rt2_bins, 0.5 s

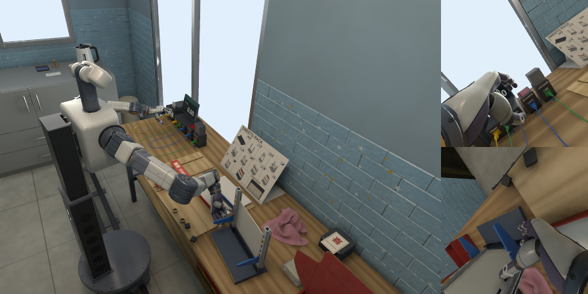R 378 -601 99, -1 -99 -12, -34 12 -93, 72, tips 15 -13 123, 15 106 124, 7 44 74, -10 40 66, -22 39 59. L 588 239 191, 53 -31 -79, -73 31 -61, 64, tips 15 -7 124, 24 -86 126, 6 -87 125, -10 -40 66, -22 -39 60. Base. Camera -315 -1251 1176, 57 60 -57, 75 -66 6

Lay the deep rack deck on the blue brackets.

0 103 162 146 132 123 121 63 128 128 128 128 128 128 128 128 128 128 128 128 128 128 128 128 128 128 128 128 128 84 128 128 128 128 128 128 128 128 128 128 128 128 128 128 128 128 128 128
